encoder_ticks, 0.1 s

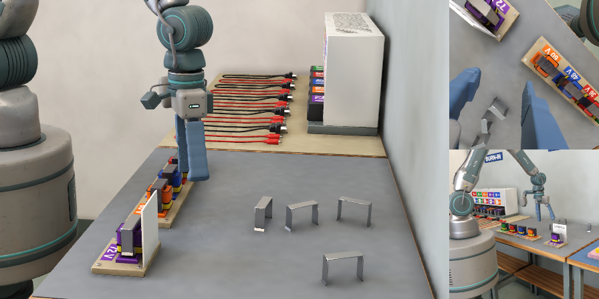R joints 43 23 119 0 38 -44, 370 -314 112, 1 0 -100, -2 100 0, 74. Torso joints 163. Camera 152 -1392 481, 25 92 -29, 97 -26 0
2536,2305,3397,2049,2483,1548,74,163

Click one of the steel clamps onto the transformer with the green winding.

2549,2348,3323,2043,2512,1420,74,163
